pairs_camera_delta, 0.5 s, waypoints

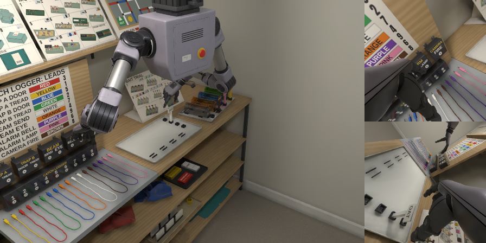R -80 -118 2099, -26 74 62, -68 31 -66, 61, tips 15 -6 124, 25 98 126, 5 43 74, -11 40 66, -27 38 59. L -448 100 1606, 2 87 49, 68 34 -64, 96, tips 15 12 123, 26 -105 124, 5 -106 125, -16 -106 122, -40 -102 103. Base. Camera 1060, -2 -87 -49

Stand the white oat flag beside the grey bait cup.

R: position x=+3 y=+10 z=+4 rotation rx=+0.2 ry=+0.5 rz=+0.2 grip=-6 thumb thumb_x=+0 thumb_y=+5 thumb_z=+0 index index_x=-1 index_y=-6 index_z=+0 middle middle_x=+0 middle_y=+0 middle_z=-1 ring ring_x=+0 ring_y=+0 ring_z=+0 little little_x=+0 little_y=+0 little_z=+0 | L: position x=+0 y=+0 z=+0 | base forward=+0 left=+0 turn_left=+0.0
